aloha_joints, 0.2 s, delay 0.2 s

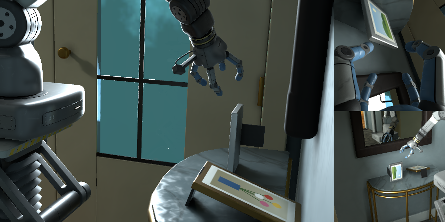R joints -13 31 104 61 38 -126, 451 224 987, 23 60 -76, -9 80 60, 71, tips 0 -42 123, 42 0 123, 0 42 123, -42 0 123. Torso joints 238. Camera 631 -856 1154, -27 94 -23, 96 29 4
[-0.224, 0.534, 1.807, 1.065, 0.659, -2.191, 0.57, 0.000, -0.042, 0.123, 0.042, 0.000, 0.123, 0.000, 0.042, 0.123, -0.042, 0.000, 0.123, 0.238]

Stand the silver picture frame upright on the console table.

[-0.157, 0.662, 1.729, 1.191, 0.775, -2.083, 0.57, 0.000, -0.043, 0.123, 0.042, 0.000, 0.123, 0.000, 0.042, 0.123, -0.042, 0.000, 0.123, 0.238]
